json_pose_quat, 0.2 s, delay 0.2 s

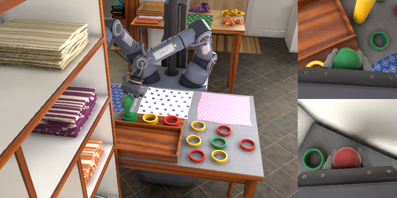R 625 -424 58, 25 -43 -87, -87 -50 0, 48. L 538 -135 86, 45 -24 -86, -48 -88 -1, 49. Base. Camera 1716 233 940, -82 -18 -55, -20 98 -2
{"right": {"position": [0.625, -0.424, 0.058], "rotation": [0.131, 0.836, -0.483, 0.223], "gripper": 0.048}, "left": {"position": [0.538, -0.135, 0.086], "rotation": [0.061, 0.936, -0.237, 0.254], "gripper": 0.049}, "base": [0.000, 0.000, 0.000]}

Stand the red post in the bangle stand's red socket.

{"right": {"position": [0.625, -0.425, 0.057], "rotation": [0.132, 0.836, -0.483, 0.224], "gripper": 0.038}, "left": {"position": [0.537, -0.134, 0.077], "rotation": [0.060, 0.937, -0.238, 0.249], "gripper": 0.039}}
